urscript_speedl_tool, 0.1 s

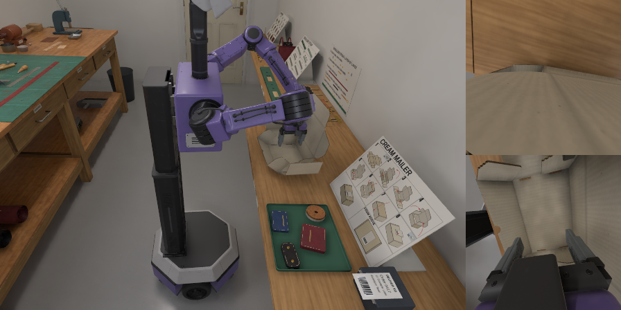R 301 726 1091, -2 99 16, 99 -1 13, 88. L 351 748 1244, 14 99 1, 13 -1 -99, 0. Base. Camera 841, 3 60 80, 100 -5 0

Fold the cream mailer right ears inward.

speedl(in_tool([-0.186, -0.131, -0.030, 0.03, -0.33, 0.01]), a=5) # right
rq_move(17) # right
speedl(in_tool([0.000, 0.000, 0.000, 0.00, 0.00, 0.00]), a=5) # left
rq_move(255) # left
set_base([0.000, 0.000, 0.00])
